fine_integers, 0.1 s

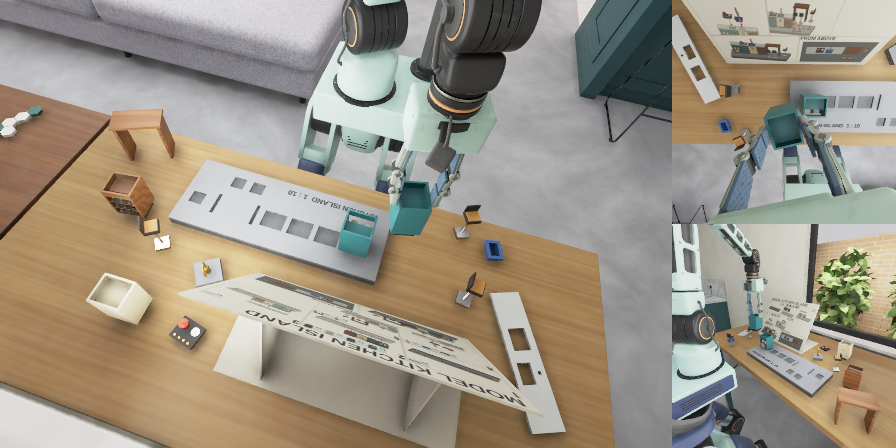R 383 164 222, 0 1 -100, 26 -97 -1, 52. Base. Camera 760 115 679, -52 -10 -85, -29 96 6
38280,16382,22229,-31082,-4123,31,5243,0,0,0

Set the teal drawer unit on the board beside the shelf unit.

38510,13401,23018,-30114,-8754,60,4775,-7,8,0
